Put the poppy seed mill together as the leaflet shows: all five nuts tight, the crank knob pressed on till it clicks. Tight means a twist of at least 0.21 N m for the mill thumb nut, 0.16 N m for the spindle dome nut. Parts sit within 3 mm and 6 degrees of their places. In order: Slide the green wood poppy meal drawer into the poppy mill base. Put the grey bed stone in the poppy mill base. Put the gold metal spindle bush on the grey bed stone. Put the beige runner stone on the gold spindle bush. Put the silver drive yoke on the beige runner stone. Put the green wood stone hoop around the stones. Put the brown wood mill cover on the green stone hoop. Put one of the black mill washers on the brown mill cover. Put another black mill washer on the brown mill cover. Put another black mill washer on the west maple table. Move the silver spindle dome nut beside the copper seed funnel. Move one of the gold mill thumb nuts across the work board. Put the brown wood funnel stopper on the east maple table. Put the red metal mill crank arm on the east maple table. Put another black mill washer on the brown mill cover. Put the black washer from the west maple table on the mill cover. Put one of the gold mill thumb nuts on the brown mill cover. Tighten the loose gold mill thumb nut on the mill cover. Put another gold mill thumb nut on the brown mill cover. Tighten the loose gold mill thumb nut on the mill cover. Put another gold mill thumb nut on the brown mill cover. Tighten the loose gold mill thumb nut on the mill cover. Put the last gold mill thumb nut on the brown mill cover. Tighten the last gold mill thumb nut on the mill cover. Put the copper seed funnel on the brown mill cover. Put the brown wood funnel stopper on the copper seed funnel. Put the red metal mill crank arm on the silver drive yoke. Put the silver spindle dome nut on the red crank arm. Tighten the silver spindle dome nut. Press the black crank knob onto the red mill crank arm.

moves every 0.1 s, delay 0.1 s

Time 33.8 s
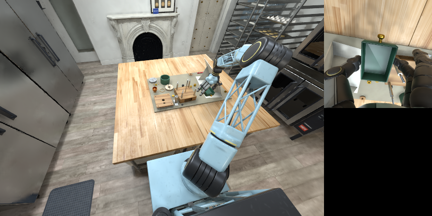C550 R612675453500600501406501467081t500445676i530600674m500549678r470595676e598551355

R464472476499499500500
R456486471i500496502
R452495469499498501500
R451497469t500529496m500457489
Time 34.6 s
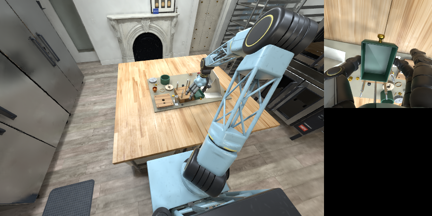C550 R578669431501600500407501464081t500445676i530595676m500549678r470595676e581529340

R496557497
R499558499
R500555499
R500552500
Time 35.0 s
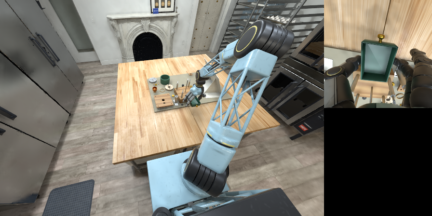C550 R576692429500600499407500464081t500445676i530595676m500549678r470595676e582537350

R500542500
R500528500
R500513500
hold
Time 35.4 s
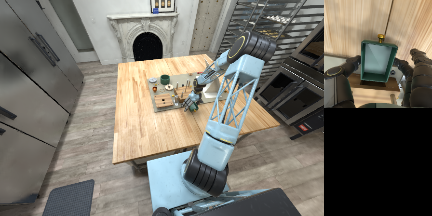C550 R576708429500600499407500464081t500445676i530595676m500549678r470595676e584547359

hold
hold
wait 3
R498500506501500500500
R496501513502500500500
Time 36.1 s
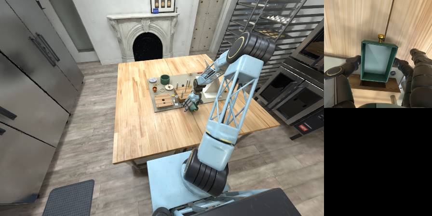C550 R576708429500600500407500464081t500445676i530595676m500549678r470595676e584548360

R496502514
R497501511
R497499509
R497499508
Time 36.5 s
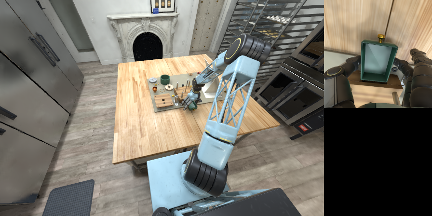C550 R575709435500600501407500464081t500445676i530595676m500549678r470595676e583550362

hold
R500500501
hold
hold
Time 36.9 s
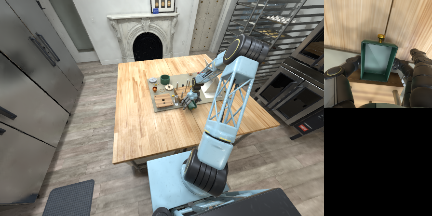C550 R574709436500600501407500464081t500445676i530595676m500549678r470595676e582551363

hold
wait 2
R498500507
R496500514500499501500
R495501516
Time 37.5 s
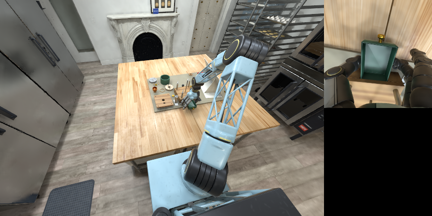C550 R573709438500600501407500463081t500445676i530595676m500549678r470595676e582551363

R497501514
R498500508
R499500503500500500500
hold
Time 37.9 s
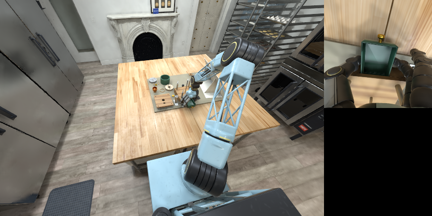C550 R572709443499600501407500463081t500445676i530595676m500549678r470595676e583554366

hold
Rt500525497m500463492
Rt500509500m500487499
Rt500499500m500500501
Rm500501500
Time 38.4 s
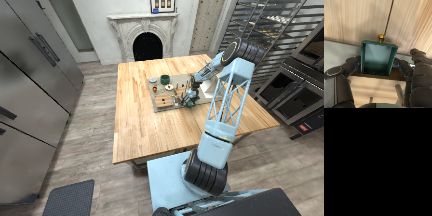C550 R572709443499600501407500463082t500444676i530595676m500549678r470595676e583554366

hold
Rt500499500m500500499
Rt500497501m500501500
Rt500495501m500503500
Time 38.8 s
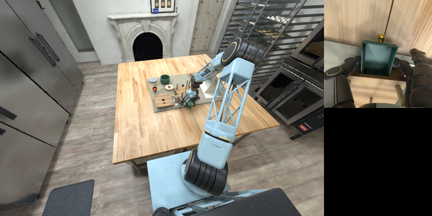C550 R572709443499600501407499463086t500442676i530595676m500552678r470595676e583554366

Rm500503500
Rt500496500i500508496m500504500r500509496
Rt500495500i500517491m500506500r500517491
Rt500494499i500518489m500508500r500517490
